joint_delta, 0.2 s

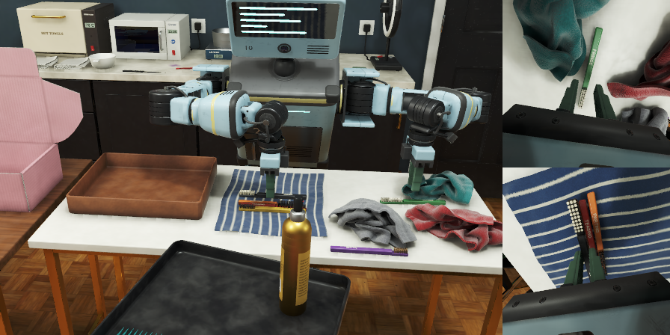R joints 135 15 -90 91 99 -92 -14, 517 -16 860, 1 1 -100, -100 1 -1, 12. L joints 133 76 -84 120 98 -100 -42, 432 373 862, 0 0 -100, 100 5 0, 28. Torso joints 259. Base. Camera 1674 38 1477, -90 -8 -43, -9 100 1

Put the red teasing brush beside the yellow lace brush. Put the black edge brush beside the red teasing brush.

R500500500501500500501497 L498500499501498502500500 B500500500
